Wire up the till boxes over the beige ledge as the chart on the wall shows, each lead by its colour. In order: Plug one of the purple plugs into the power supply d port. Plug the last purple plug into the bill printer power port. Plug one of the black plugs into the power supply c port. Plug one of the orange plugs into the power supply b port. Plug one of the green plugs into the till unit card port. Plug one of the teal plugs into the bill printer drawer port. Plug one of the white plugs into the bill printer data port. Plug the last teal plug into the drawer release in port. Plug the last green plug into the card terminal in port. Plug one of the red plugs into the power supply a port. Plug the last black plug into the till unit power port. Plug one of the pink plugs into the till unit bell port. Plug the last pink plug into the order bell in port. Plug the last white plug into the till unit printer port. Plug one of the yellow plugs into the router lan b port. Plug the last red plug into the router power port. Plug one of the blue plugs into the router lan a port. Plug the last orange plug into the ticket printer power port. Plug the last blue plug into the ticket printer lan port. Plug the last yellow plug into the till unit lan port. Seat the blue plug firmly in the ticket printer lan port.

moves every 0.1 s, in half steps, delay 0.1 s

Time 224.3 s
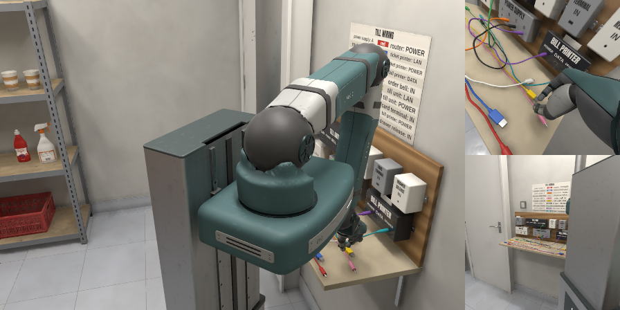C524 R582677481490597520582496557000t516539622i516556623m506543573e575541462

R490502533487470486500t499491503i499507503m500500502
R490502533487470486500
R490502533487470486500
R490502533489470485500
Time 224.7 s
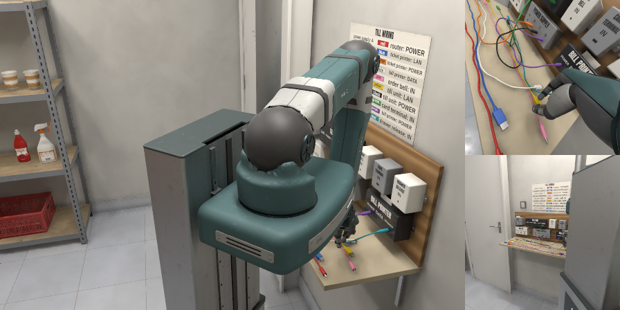C524 R580678489498600508564495576007t515531624i516563626m506543574e569539466

R489502533489470485500t500499500
R489502533489470485500
R489502533487470486500
R490504533489470485500
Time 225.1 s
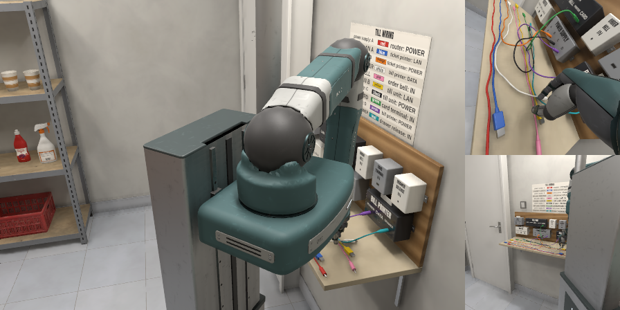C524 R578678495507600501547496588008t515530624i516563626m506543574e566539468

R490506531489470485500
R488510532490470487500
R491522524493478490500
R495536513495488493500
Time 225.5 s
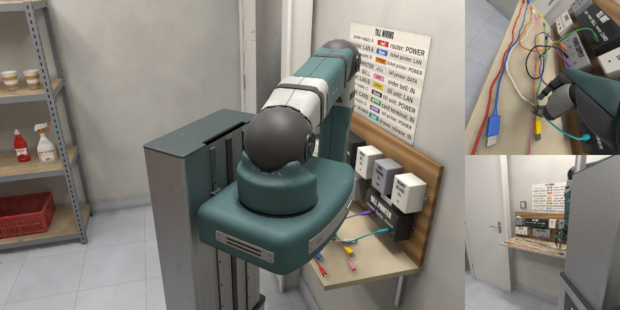C524 R577681501519598496525499597008t515530624i516563626m506543574e561541471

R498538505498494496500
R499530503
R498518501
R497508499
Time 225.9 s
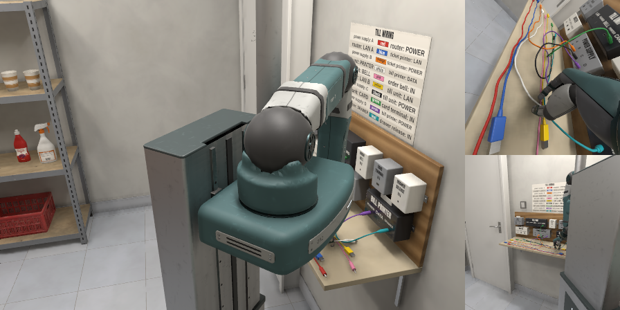C524 R577687502520598495522500597008t515530624i516563626m506543574e561546472

hold
hold
Rt500505500i500494500
hold
Rt500505500i501493500
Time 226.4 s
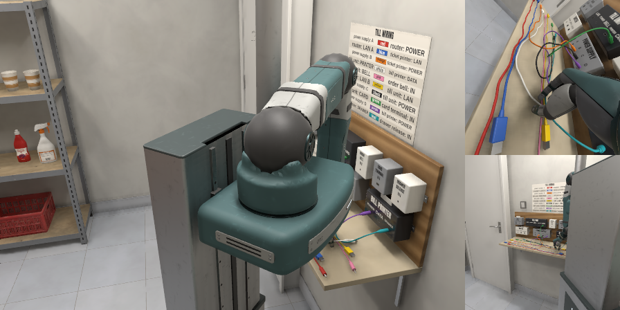C524 R577688502520598496522499597005t515532624i515562626m506543574e561547472

Rt500505500i501491499
Rt500505500i501491499
Rt500505500i501491499
Rt500505500i501492498
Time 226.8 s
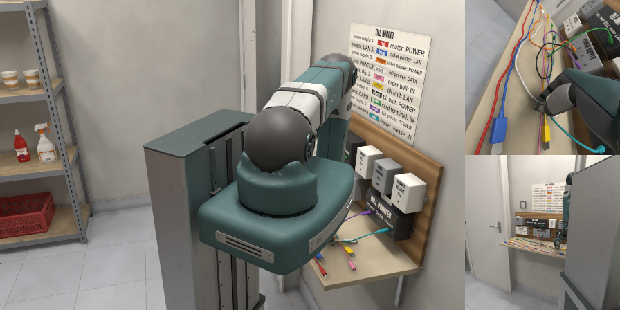C524 R577688502520598496522499597000t515538625i516555626m506543574e561547472

Rt500505500i501493498
Rt500507499
Rt501505498
Rt501510496i502489496m500500498
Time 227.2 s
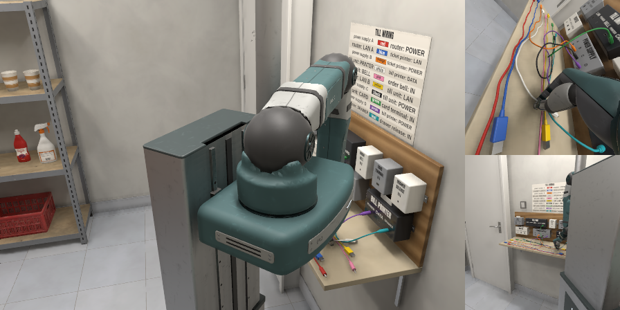C524 R576688502520598496522500597000t515540625i516553626m506543574e561547472

Rt502515494i503484494m500500497
R497498499m500500497
R494486501500500500500t501515495m500500497
R487472499501500502500t500514495i501487495m500500497
